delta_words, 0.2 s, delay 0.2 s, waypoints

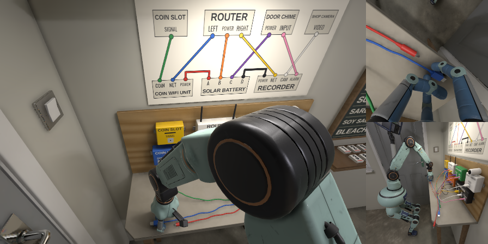R -67 651 306, -5 100 -2, -96 -6 -26, 28, tips 0 28 103, 17 9 147, -17 10 146. Base. Head -8 34. Camera 1428, 0 56 83, 100 0 0

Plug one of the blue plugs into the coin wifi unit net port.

R away 1 tipaway 0 close 13t500500500i490495498m509494498 B500500500 E500501
